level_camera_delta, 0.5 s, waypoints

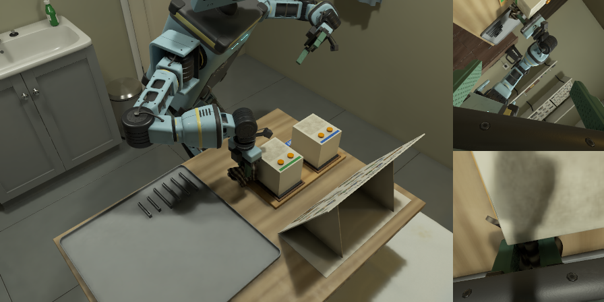R 24 959 897, 0 100 0, 64 0 -77, 20. L 276 774 1322, -52 20 -83, 38 -81 -44, 110. Base. Camera 1029, -3 69 72, 100 4 0

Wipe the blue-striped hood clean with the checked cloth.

R462491512500444500491 L500500500 B500500500
